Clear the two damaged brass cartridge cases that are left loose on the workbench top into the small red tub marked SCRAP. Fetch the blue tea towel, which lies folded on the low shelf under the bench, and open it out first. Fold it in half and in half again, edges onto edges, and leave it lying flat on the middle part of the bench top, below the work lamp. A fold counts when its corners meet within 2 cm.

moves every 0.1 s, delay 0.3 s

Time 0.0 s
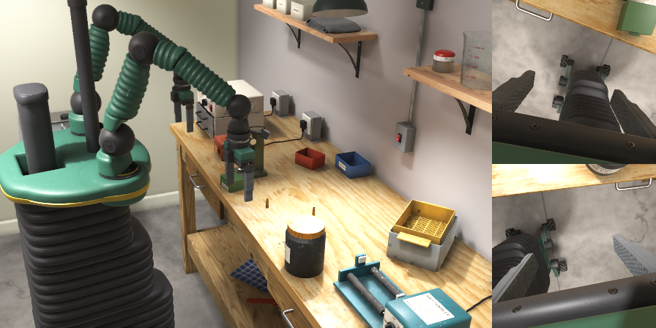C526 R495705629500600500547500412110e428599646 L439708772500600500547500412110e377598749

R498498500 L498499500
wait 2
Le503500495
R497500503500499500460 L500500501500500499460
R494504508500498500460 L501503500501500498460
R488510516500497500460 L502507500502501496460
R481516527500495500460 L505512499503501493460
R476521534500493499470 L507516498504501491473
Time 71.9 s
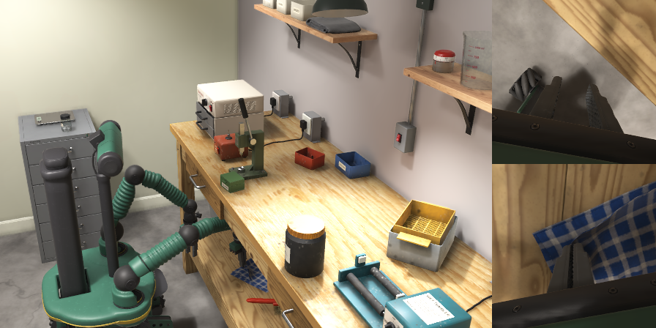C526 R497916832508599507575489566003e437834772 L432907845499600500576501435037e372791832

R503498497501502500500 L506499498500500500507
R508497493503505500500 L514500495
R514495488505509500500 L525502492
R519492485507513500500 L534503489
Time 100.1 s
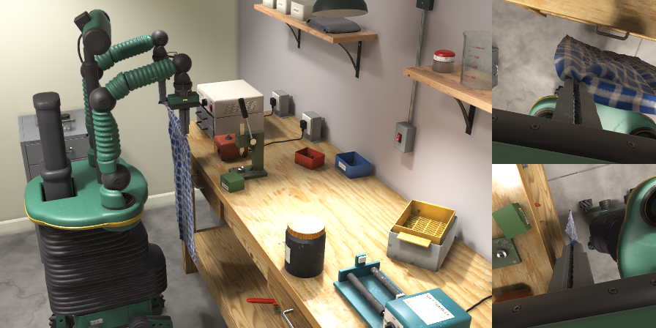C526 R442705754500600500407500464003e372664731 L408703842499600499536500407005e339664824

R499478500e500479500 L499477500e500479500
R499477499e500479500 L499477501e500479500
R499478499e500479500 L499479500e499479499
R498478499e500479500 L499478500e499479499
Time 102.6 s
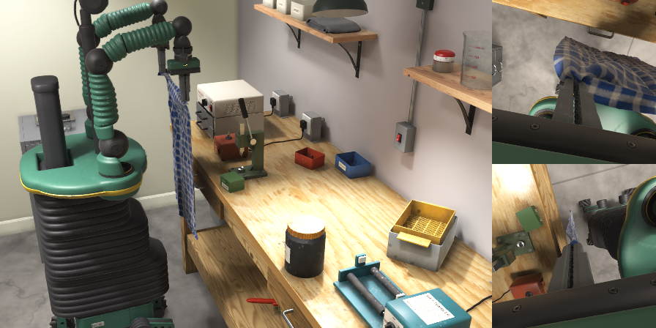C526 R446674748501600500407500464003e376632723 L412672835500600499536499407005e343632816

B508446500
B509442500
B510437501
B511434501
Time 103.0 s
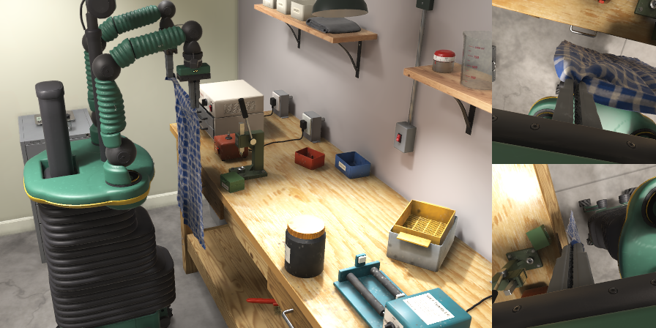C526 R457674728500600500407500464003e387632704 L424672815500600499536500407005e354631797

B511432500
B511431500
B511430501
B511431501
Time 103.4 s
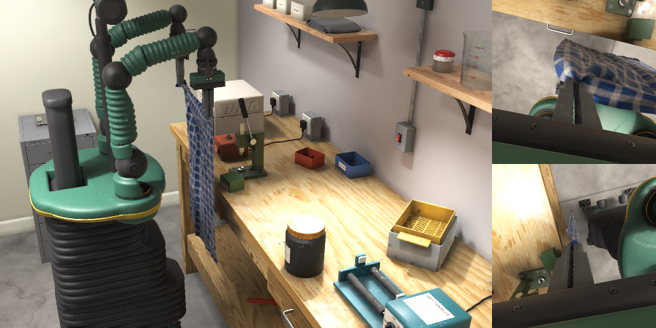C526 R472674703500600500407500464003e401632679 L438672790500600499536500407005e368631772

B511433500
B510435500
B510438500
B509442501
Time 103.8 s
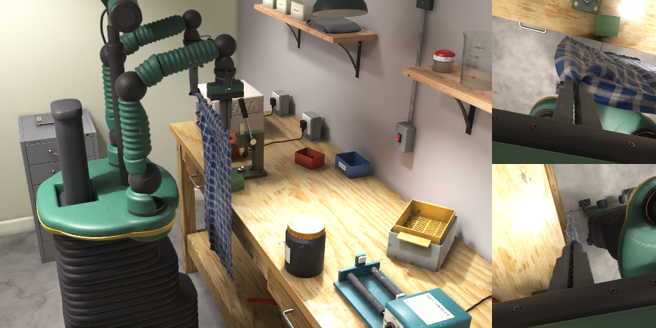C526 R487675676500600501407500464003e417632652 L454672764499600500536500407005e383632746

B508447501
B507453500
B507459500
B506466500
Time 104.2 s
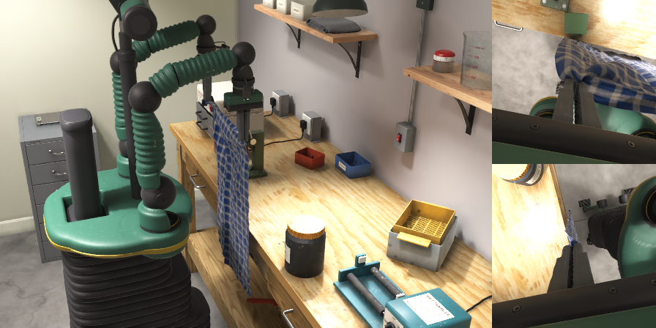C526 R501675653500600501407500464003e430632630 L467672740499600500537500407005e396632723

B504473500
B503480500
B502488500
B503496500
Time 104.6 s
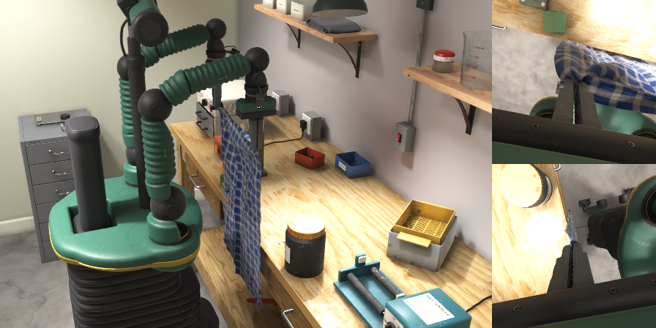C526 R509675639500600501407500464003e438632616 L475672727499600500537500407005e404632710

B511500500
B526500500
B539500500
L508501501 B544500500
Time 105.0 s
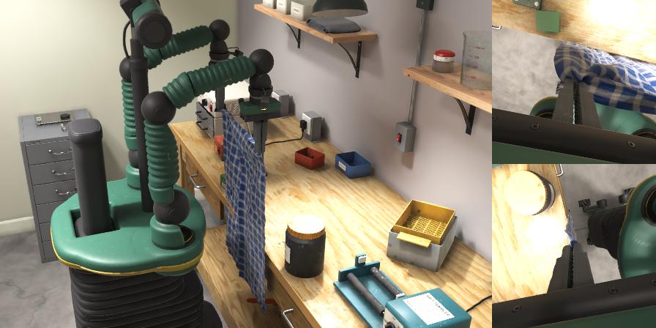C526 R511674637501600501407501464003e441632614 L477671725500600500537500407005e408632708

B539500500
B527500500
hold
hold
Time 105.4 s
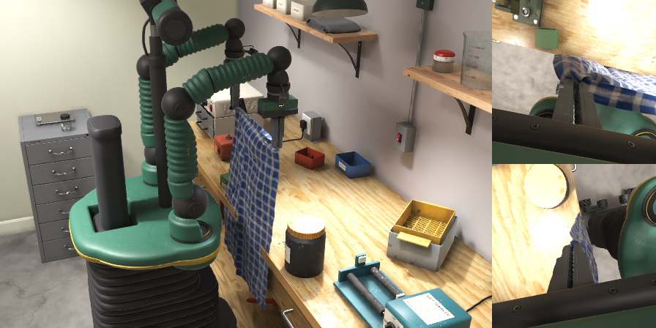C526 R529675645500600500407500464003e457632621 L495672733499600499537500407005e424632714

hold
R497498499
hold
hold
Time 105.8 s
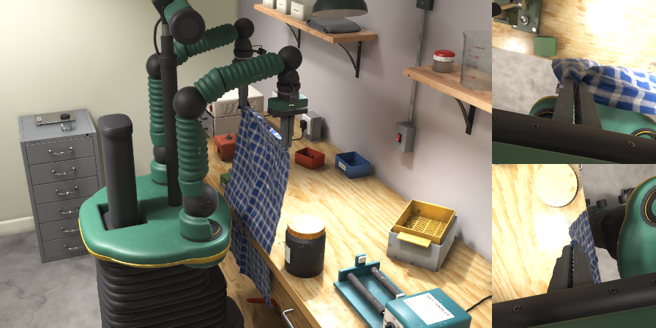C526 R529674645501600501407501464003e460632622 L495671732500600500537500407005e426632715

hold
hold
hold
hold
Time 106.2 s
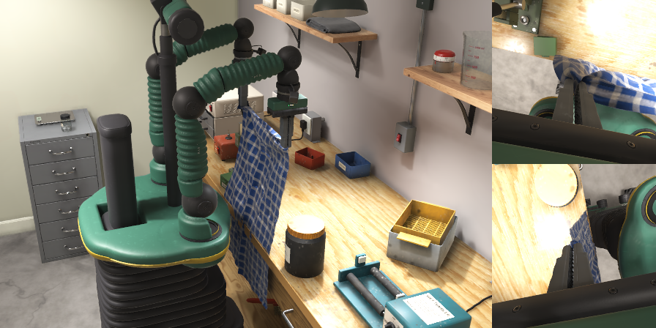C526 R530675646500600500407500464003e460632622 L497672733499600499537500407005e426632715

R500499500 L500499500
hold
hold
hold
